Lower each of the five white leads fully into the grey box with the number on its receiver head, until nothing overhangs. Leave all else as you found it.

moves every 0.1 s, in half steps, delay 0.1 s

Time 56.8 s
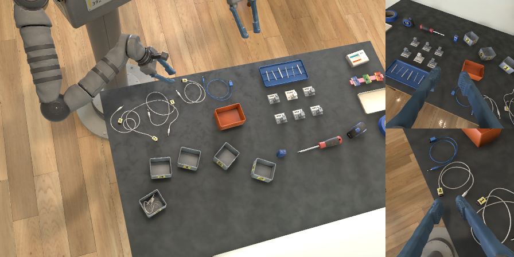C569 R513840434563577497496500400026e414797375 L583784452540561432413500450036e565772575

R502502514499498498500
hold
hold
hold
R511510500
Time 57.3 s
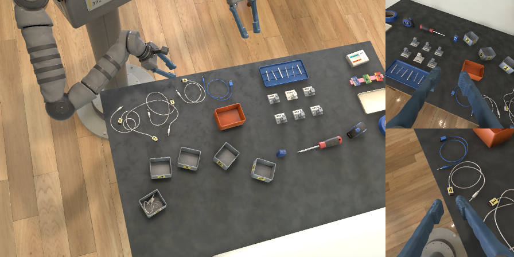C569 R513840439564576499498500400026e417799377 L583784452539561432413500450036e565772575

R523520498
R546536499
R561548499
R566558501
R559560500
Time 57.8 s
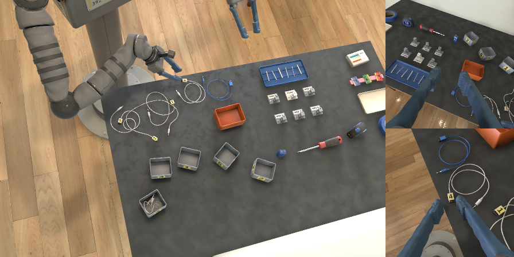C569 R523848438564577499498500400026e422802380 L583784452540561432413500450036e565772575

R541550499e517524523
R526536499e507518516
R511520500e500512509
Re499506503
R503506501500500500500
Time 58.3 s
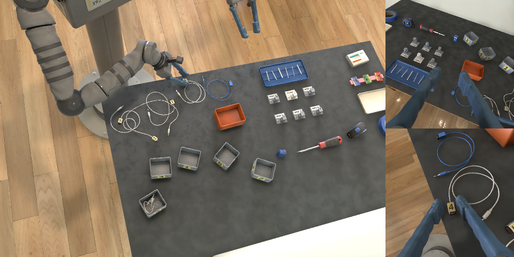C569 R528854438564577499498500400026e424804383 L583784452539561432413500450036e565772575

R503506501500500500490
R503506501500500500490
R503506501500500500490
hold
R504506498500500500490
R503506497500500500484
hold
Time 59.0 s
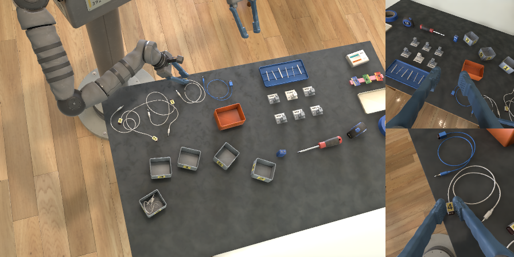C569 R528854439564577499498500400014e424805384 L583784452539561432413500450036e565772575

hold
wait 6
R501488497499500498500
R503468497
R502430495499500494500
R502400490501502493500
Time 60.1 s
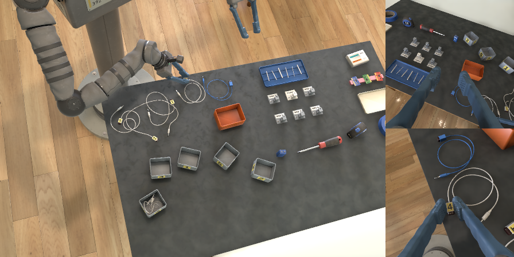C569 R528850438565576499499500400013e424803382 L583784452539561432413500450036e565772575

R503382472500504489500
R506374455501506487500e491448465
R509376437499508483500
R508378426498510481500
R509380419498510481500
